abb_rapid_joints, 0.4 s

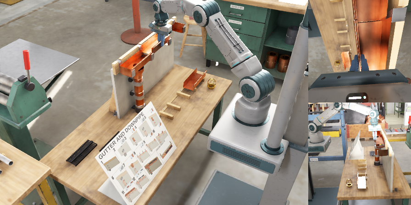R joints 19 49 -6 59 6 70 -115, 675 -247 374, 3 0 -100, 100 0 3, 7. Torso joints 601. Base. Camera -133 1072 1211, 43 -64 -64, -85 -53 -4
MoveAbsJ [19.1,49.1,-6.2,59.3,5.9,70.1,-115.0], vmax, fine, tool0;
g_MoveTo 7.2;
Set_torso [600.6];
Set_base [0.0,0.0,0.0];

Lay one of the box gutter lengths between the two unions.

MoveAbsJ [18.9,50.0,-6.3,59.2,5.5,69.9,-114.7], vmax, fine, tool0;
g_MoveTo 0.3;
Set_base [0.1,0.0,0.0];
